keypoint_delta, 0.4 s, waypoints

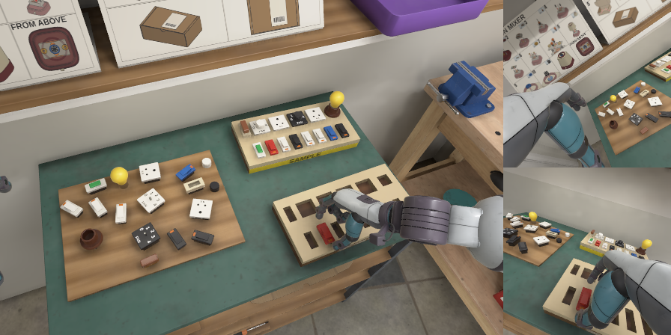R 237 781 362, -28 95 -12, -38 0 93, 42, tips 21 15 153, 22 101 155, 8 55 83. L -327 450 198, 0 100 0, 35 0 -94, 119, tips 22 14 152, 30 -130 154, 6 -130 154. Base. Camera 862, 5 82 57, 100 -5 0

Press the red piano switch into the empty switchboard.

R498485464569510522534510512t500497500i500503500m500500509 L500500500 B500500500
